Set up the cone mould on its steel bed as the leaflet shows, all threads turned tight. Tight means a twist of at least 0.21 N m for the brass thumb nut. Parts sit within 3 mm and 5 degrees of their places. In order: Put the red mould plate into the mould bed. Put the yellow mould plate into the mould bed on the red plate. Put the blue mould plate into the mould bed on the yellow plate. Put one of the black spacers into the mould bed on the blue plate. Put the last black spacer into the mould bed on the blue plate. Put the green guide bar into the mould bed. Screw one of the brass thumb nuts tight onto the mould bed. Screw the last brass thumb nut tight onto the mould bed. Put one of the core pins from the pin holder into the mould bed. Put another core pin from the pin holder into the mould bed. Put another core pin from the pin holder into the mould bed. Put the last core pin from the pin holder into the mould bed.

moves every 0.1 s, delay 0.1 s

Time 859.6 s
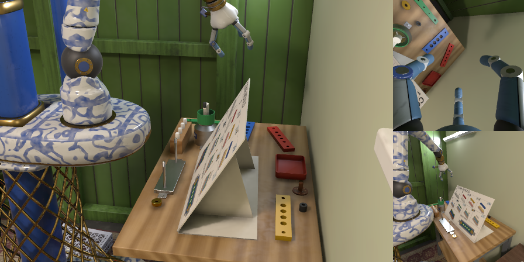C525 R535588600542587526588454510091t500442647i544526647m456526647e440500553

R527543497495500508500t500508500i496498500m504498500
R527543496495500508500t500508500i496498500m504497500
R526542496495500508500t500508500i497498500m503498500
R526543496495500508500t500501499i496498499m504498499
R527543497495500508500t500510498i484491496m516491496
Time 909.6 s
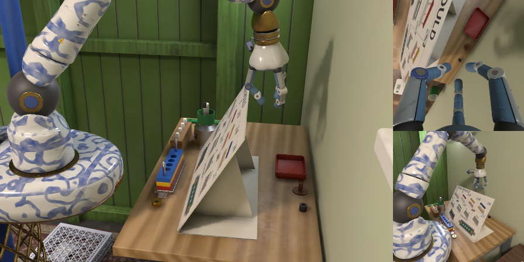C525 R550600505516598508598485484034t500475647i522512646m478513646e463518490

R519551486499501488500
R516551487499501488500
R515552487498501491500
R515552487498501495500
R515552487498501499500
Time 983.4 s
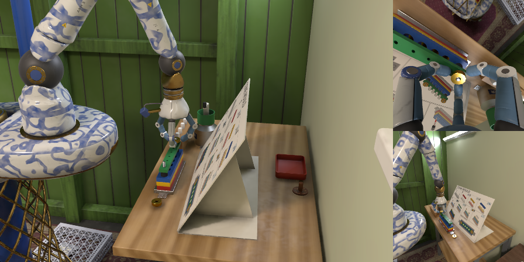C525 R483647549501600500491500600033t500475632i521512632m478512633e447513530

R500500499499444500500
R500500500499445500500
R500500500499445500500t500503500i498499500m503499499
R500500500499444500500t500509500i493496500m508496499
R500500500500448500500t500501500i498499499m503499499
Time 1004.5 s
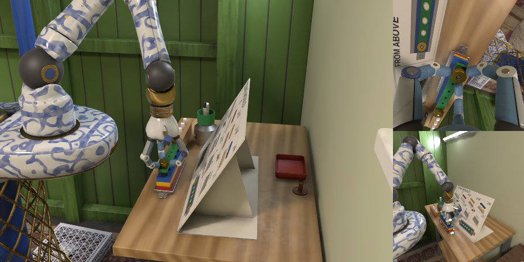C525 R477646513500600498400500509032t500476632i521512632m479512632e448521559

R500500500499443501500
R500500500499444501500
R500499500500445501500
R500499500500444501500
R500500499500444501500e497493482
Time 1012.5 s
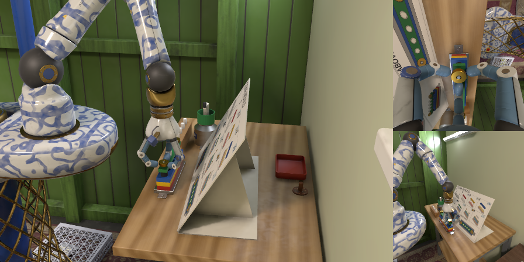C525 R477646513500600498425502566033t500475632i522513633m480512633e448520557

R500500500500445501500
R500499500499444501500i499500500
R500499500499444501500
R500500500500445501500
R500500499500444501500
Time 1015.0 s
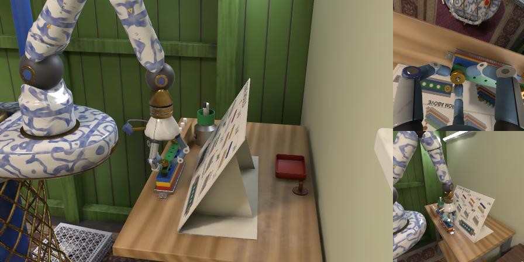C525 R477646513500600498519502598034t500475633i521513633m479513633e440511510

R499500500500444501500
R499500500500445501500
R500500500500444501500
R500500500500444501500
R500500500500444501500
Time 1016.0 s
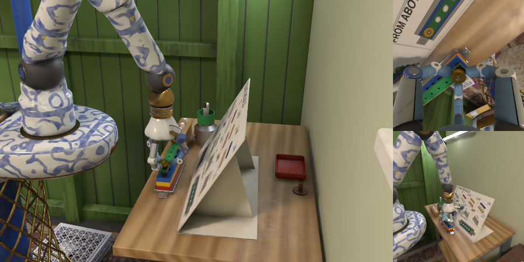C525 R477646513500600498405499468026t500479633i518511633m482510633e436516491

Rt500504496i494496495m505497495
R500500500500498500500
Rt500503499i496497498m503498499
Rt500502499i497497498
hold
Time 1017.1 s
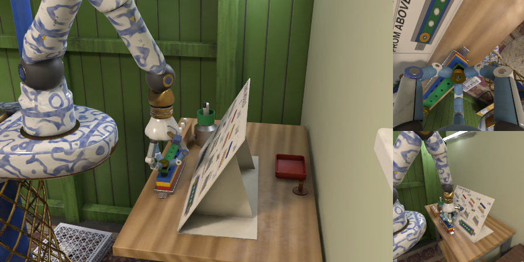C525 R477646513500600498403500523023t500479631i518509631m484509631e437515496

R500499500500556498500t500505498
R500499500500556498500
R500499500500556499500m505496497
R499499500500556499500
R499499500500556499500
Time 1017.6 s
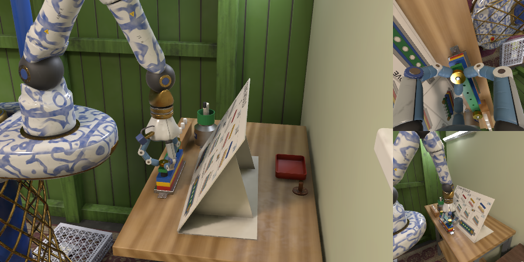C525 R477646513500600498472502596023t500480632i517509631m484509630e439512506

R499499500500556499500
R499500500500556499500
R499499500500556499500
R499499500500556499500
R499500501500556499500
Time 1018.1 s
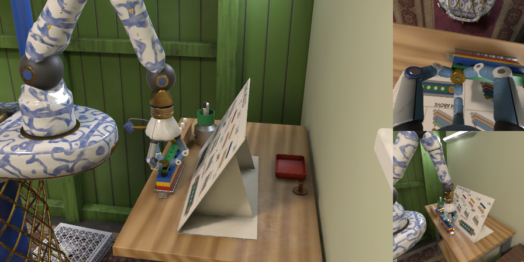C525 R478646513500600498569502572023t500480632i517509631m484509631e441511514

R499500501500555499500
R499499501500556499500
R499499501500556498500
R499500501500556498500
R499500501501555499500m506495495
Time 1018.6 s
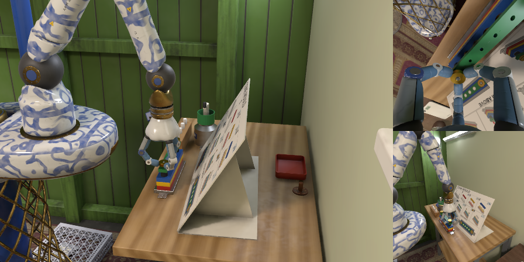C525 R477647513500600498599499487023t500480632i516509631m483509631e442510520

R499499502501556499500
R499499502500556499500
R499500502500555499500
R499500502500556499500t500503498
R500499502500556499500
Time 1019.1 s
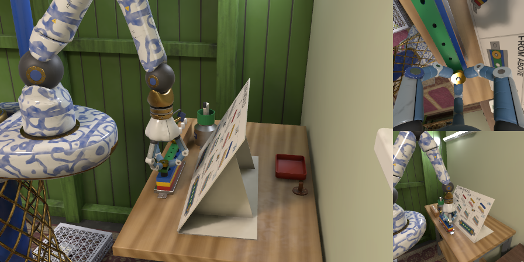C525 R477647513500600498529498404023t500480631i517510632m483509631e444511530

R500499502500556499500
R500500502501556499500
R500500502501556499500
R500500502500556500500m506494495
R500499502500556500500
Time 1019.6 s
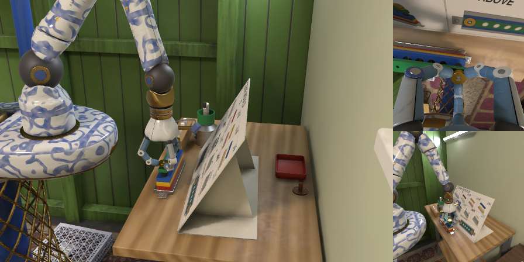C525 R477647513500600498431499427023t500481631i517510632m484509630e445513539

R500499502500556499500
R500500501500555499500
R501500501500555499500
R501499501500556500500t500502499i495498498m504496497
R500500501501556500500t500501499i498499499m501499499
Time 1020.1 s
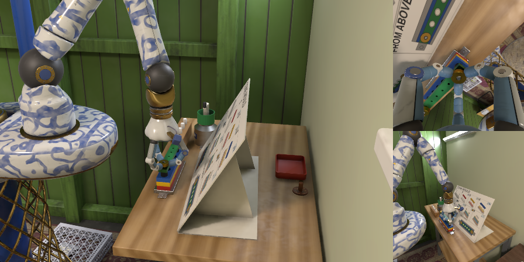C525 R477647513500600498403501523023t500480632i518510632m484509630e447517549

R500500501501552499500t500499500i500501500m500501500
R500500501500532500500i501501500m499501500
R500500501500512500500t500498500i501501500m498501500
Rt500498499i502501499m497501500
Ri501501499m498501500
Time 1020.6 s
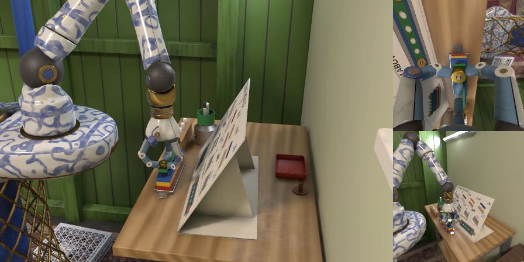C525 R477647513501600498426501567028t500478632i520511633m482510630e448519554

R500500500500496501500t500499500
R500500500500477501500t500499501m499501501
R499500500499456501500t500499501i500501501m498501502
R499499499499446501500
R500499500500443501500m498501501
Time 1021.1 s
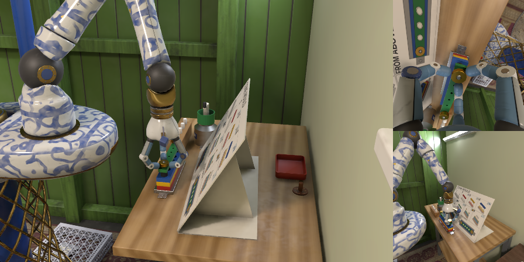C525 R477647513500600498404501530031t500476632i521512632m480511632e447518551

R500500500500443501500
R500500499500444501500
R500500500500444501500
R500500500500444501500
R500499500500444501500
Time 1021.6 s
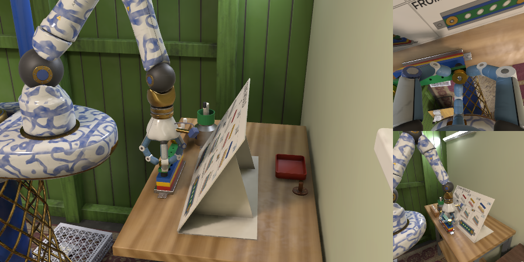C525 R477647513500600498427498431033t500476632i521512633m479512632e446514541

R500499499500445501500
R500500500500445501500
R500500500500444501500
R499500500500444501500
R499500500500444501500
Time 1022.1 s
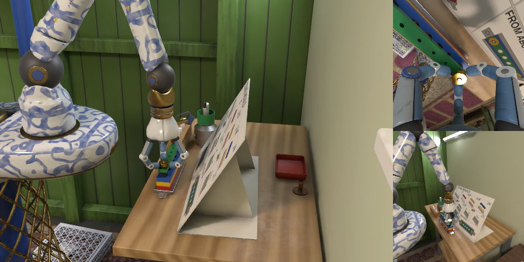C525 R477647513500600498533498406033t500476632i521512633m479512632e444511530

R500499500500444501500
R500499500500445501500
R500500499500444501500
R500500499500444502500
R500500500500445502500
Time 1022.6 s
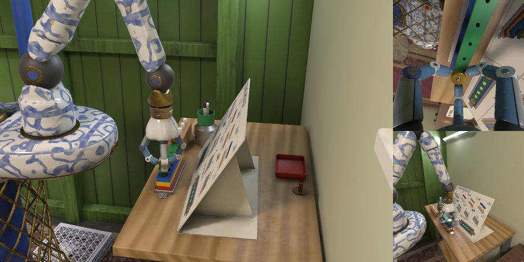C525 R477647513500600498598500482033t500476632i521512633m479512632e442510522

R500500500500445501500
R500500500500444501500
R499500500500444501500
R499500500500445501500
R500500500500445501500
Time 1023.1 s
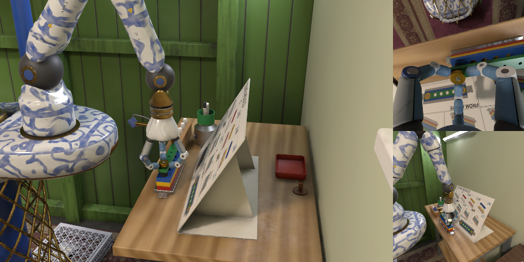C525 R477647513500600498566501575033t500476632i521512633m479512632e441511514

R500500500500444501500
R500500500499444501500
R500500500499444501500
R500500500500444502500
R500500499500444502500
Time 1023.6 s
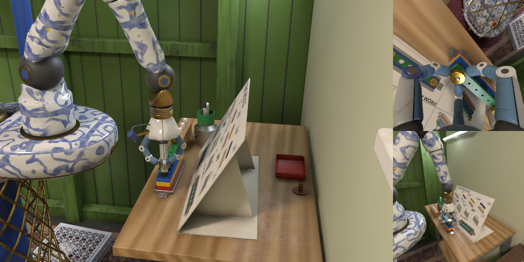C525 R477647513500600498468502595033t500476632i521512633m479512632e439512505

R499500499500444501500
R499500500500444501500
R500500500500444501500t500503501i497498500m502499501
R500500500500444501500t500505501i496497500m507496501
R500500500500449501500t500505500i495497500m509495500
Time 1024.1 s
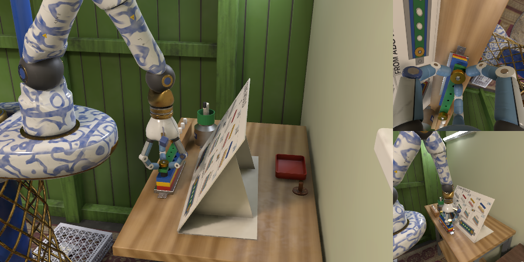C525 R477647513500600498402501519028t500478633i519511633m481511633e437515495

R500500500500468501500t500499500i495497500m505497500
R500500500500488501500t500500499i499500499m501499499
Rt500506496i491495494m509495493
Rt500513492i484491487m517491486
R500500500500504499500t500517489i479487482m522489481
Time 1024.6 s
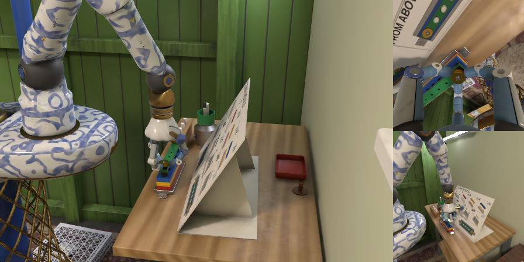C525 R477647513500600498401499490022t500479632i516510632m484508633e437516492

R500499501500523499500i481488484m521489483
R500499501500544499500t500511493i485490489m517491488
R500499500500555499500t500511494i485492490m515491490
R500498500500556499500t500512493i482491488m516490488
R500498500500556498500t500514491i480490485m519489485
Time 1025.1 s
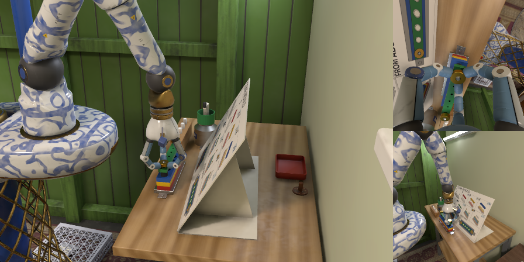C525 R477647513500600498421501561021t500480632i516508632m485509632e439514500

R500499500500556498500t500515490i480489484m519488484
R499499500500556499500
R499498500500556499500i481490485
R499498500500557499500
R499498500500556499500
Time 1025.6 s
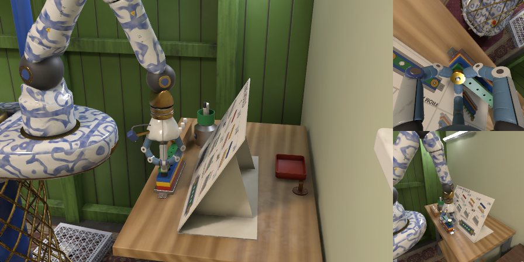C525 R478647513500600498513502599021t500480632i516509631m485508632e440512509

R499498500500556499500
R499498500500556499500
R498498500500556498500t500514491i482490486m519489485
R498498501500555498500
R498498501500556499500
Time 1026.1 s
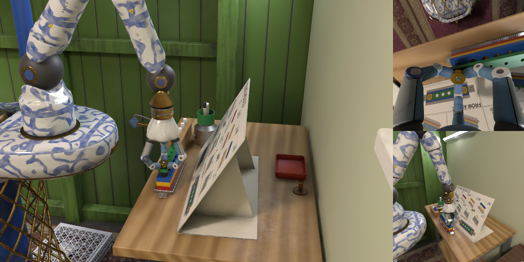C525 R478647513500600498592500539021t500481632i516509631m484508633e442511517

R499498501501556499500
R499498501501556499500
R499498502500556499500
R499498502500557499500
R499498502500553499500t500513492i483489487m519489484
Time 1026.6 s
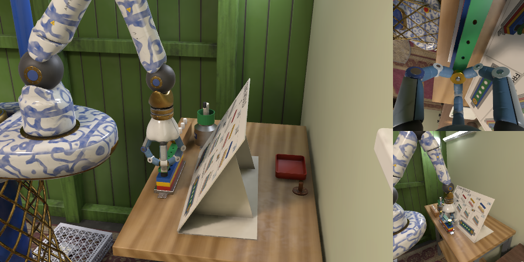C525 R477647513500600498579499439021t500481632i515509632m484509633e443511524

R499498502500533499500
R500498502500511500500
hold
hold
R500498502500513500500
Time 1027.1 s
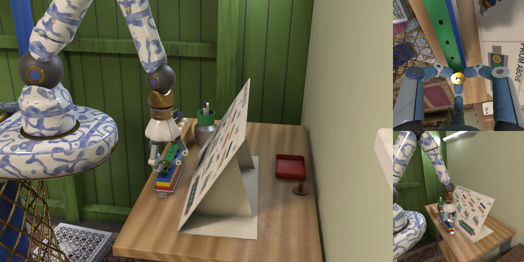C525 R477647513500600498558499418021t500481632i516509632m485509633e443511526

R500498502500528499500t500512493i483490487m518489485
R500498502500534499500
R500498502500535500500
R500498502500535500500e502502516
R500498502500534499500
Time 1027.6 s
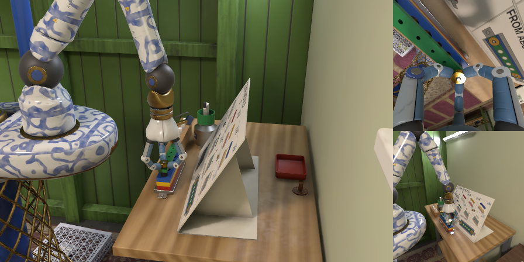C525 R477647513500600498508498400021t500481632i517508632m485510633e444511530

R500498502500534499500
R501498502500535500500t500511493i482492487m516486485
R501499502500535500500
R501499502500535499500
R501498502500534499500t500510493i481494486m514484485
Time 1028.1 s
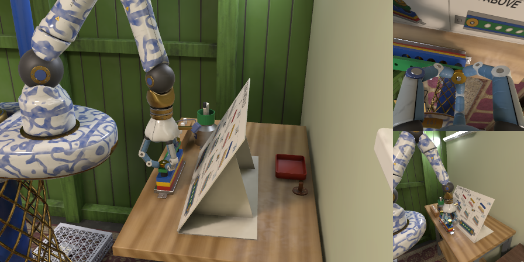C525 R477647513501600498441499419021t500481632i518506632m487513633e445513538

R500498501500533500500
R500499502500525500500t500510494i480497487m512481485
R500498502500517500500i480500488m511479485
R499498502500513500500
R500499502500512500500i479501488m511477485
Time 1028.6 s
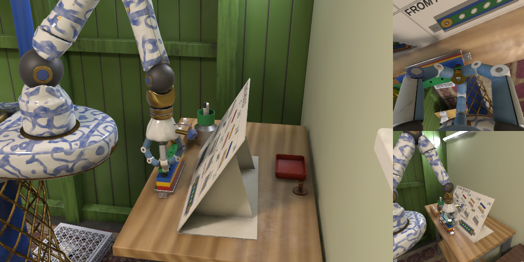C525 R477647512501600498413500451021t500482632i518504632m488515632e446514542

R500500501500498500500
Ri479502488m510476484
hold
Rt500512493i485495489
hold
R500500500500500500500
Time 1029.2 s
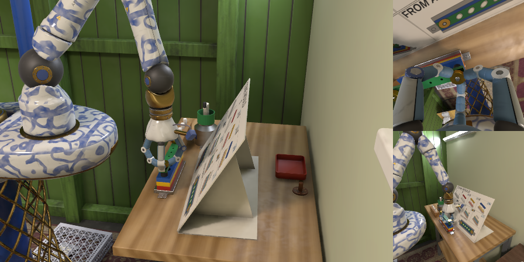C525 R477647512501600498414500449021t500481632i513511631m487513632e446514541

Ri485494490m511476484
hold
hold
R500500500500500500500i486495491m511476483
hold
hold
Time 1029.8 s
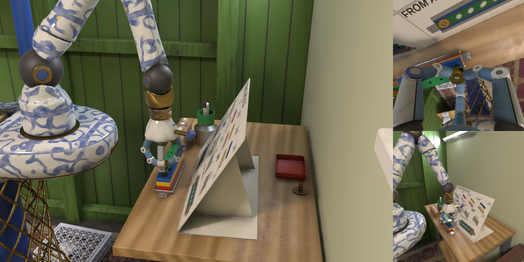C525 R477647512502600499414501449020t500479633i513510631m487512632e446513540

hold
Rt500513492i487495491m511478483
R501500501t500507496i493497496m507488492
R502499502500500501500t500501500i499500500m501500500
R502499503t500499500i500501500m499500500
Rt500498500i501501499m499499500
R500500502500500501500t500497500i501500499m498498499
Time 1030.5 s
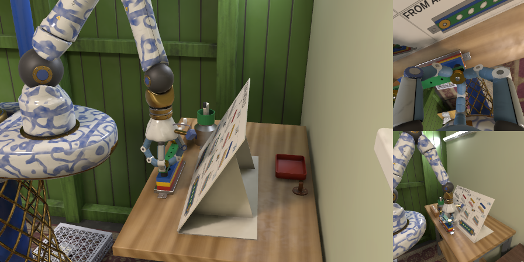C525 R477647512501600499414501450025t500478633i515511632m485515634e446514541

Rt500497500i501500499m498498499
Rt500496500i506502500m493500499
Rt500498500i507502500m492500499
Rm494499499
Ri503500501m498499500
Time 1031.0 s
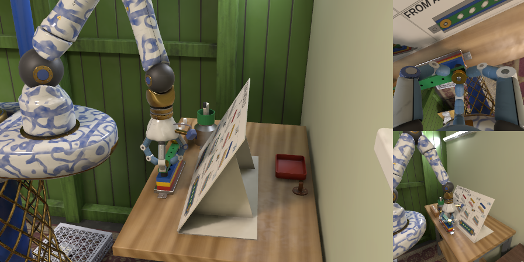C525 R477647513501600499413500450036t500474633i522513632m477514632e446514541

hold
hold
R500494500i499500500
R500483501500499500500
R500477511499492498500t500504500i496498500m504497500
R501478527499480495500t500504498i495497497m505497497
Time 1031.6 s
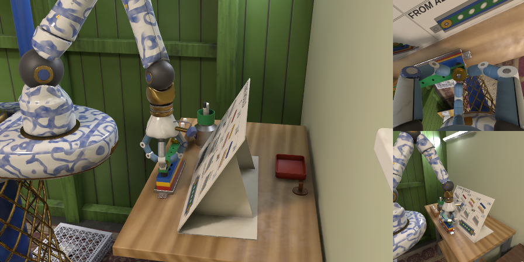C525 R477642513501600498415500448036t500474633i522513633m477513632e440510543

R502483540498470494500t500501500i499499500m501499500
R503491545498466494500t500500499i498499499m502499499
R503496548498464496500t500505497i492495496m508496496
R503499548498464497500t500499500i500500501m500500501
R503499548499464496500t500504499i495497498m505497498
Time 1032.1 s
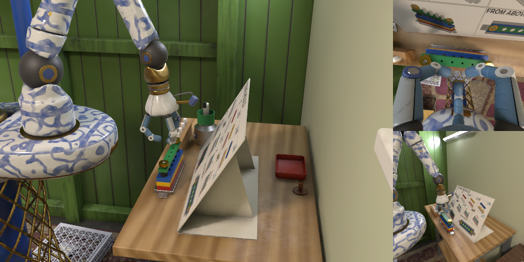C525 R479636536512599499458504410022t500479630i516509630m484509630e428505546

R503500547499465494500t500499503i503502503m497502503
R503501546499465492500t500500502
R503502546499465490500
R503503546499465490500
R503504546498465491500
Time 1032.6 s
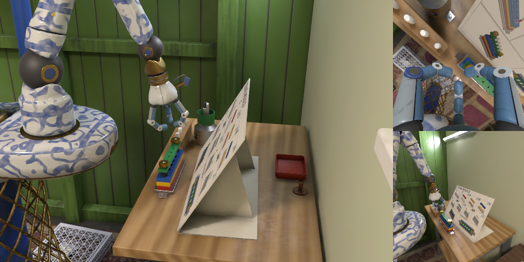C525 R480637561523597507523501403026t500479633i518510633m482511632e427505548

R504506546497465492500
R504506547497465493500
R507507546495465496500
R511508546492465499500
R516511544489466506500
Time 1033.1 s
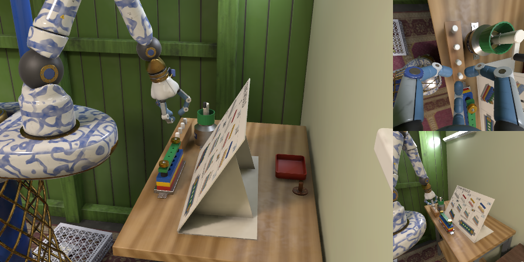C525 R483640586526595516577489438026t500479633i518511633m482511632e432511558

R519512540485468514500
R518511531485475516500
R513508521490483512500
R507504511495490507500
R503502503
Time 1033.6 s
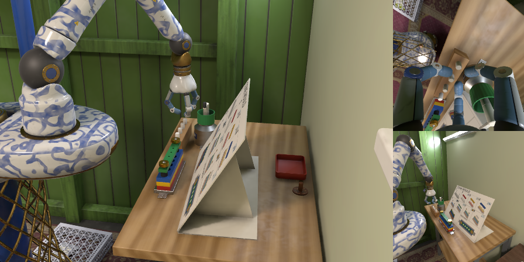C525 R490646603501600501598499481026t500479633i518511633m482511632e444525570

hold
hold
R500499500
hold
hold
R498508499
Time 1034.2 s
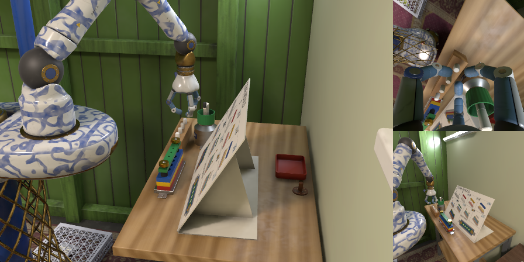C525 R490646603500600500599500483026t500479633i518511633m482511632e444525570

R496517498t500503500i498498500m502498500
R497518499t500506500i496497500m504497500
R499513500i496497500
R500506500t500504500i495498500m504498500
Rt500504500i495498500m504498500
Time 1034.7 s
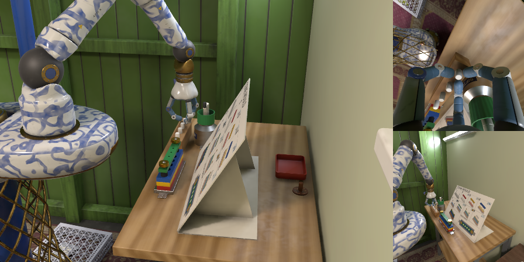C525 R489653603500600500598500483017t500484633i515508633m485508633e446528572

Rt500504500i495498500m504498500
Rt500504500i495497500m504498500
R500500500t500500499i498498498m502499498
Rt500502497i496497496m505497496
Rt500504496i493496494m507496494
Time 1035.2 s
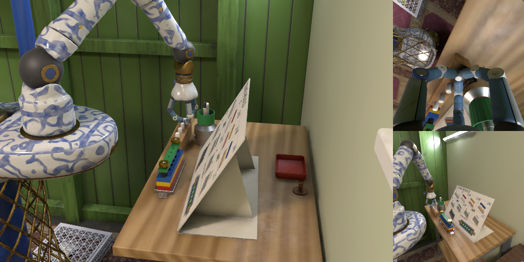C525 R489653603500600500598500483011t500487633i511506633m488507633e446528572

hold
Rm506497496
hold
R500498500
R500489500
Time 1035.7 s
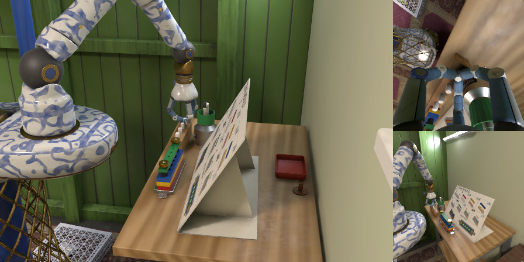C525 R489653603500600500598500483009t500487632i511506632m489506632e446528572

R500478500
R500471500
R500467498
R499463488500502500500
R498462476500504500500
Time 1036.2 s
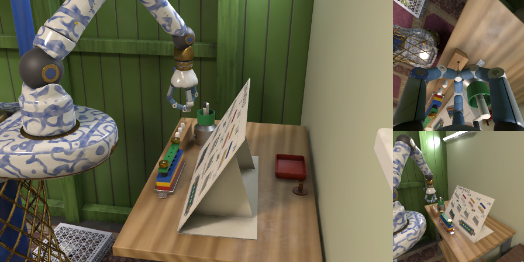C525 R489638601500600500598500482009t500487632i511506632m489506632e440519566

R496469462500505500500
R494479453499506501500
R493485448499507501500
R493488445498507501500
R493490444498507501500
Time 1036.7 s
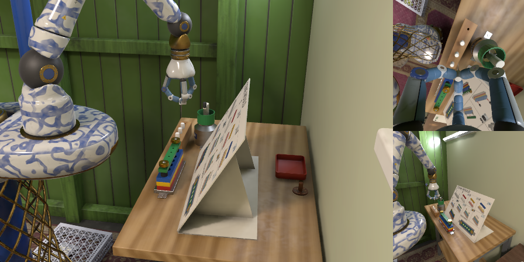C525 R487626579500600500596500472009t500487632i511506632m489506632e433510554

R492493446498507501500
R492496445498507500500
R493500446499507500500
R495510452500507500500
R496520461500507500500
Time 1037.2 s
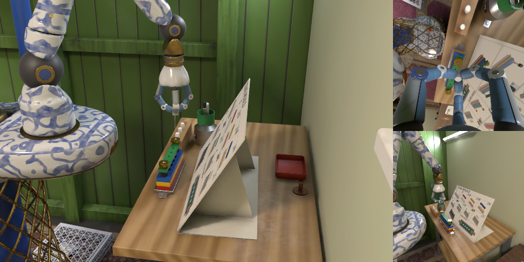C525 R483625548500600499591500459009t500487632i511506632m489506632e427504540

R498521476500505500500
R499515488501503500500
R499508496
hold
hold
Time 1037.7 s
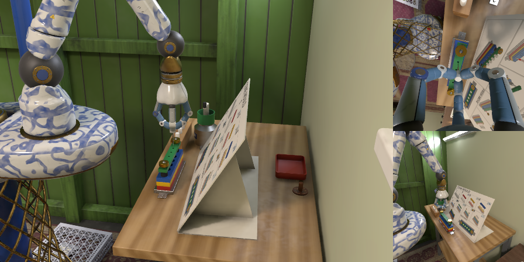C525 R482632541500600500589500454009t500487632i511506632m489506632e432505538

hold
hold
R500501500
R500502499
R500502499
R500502499
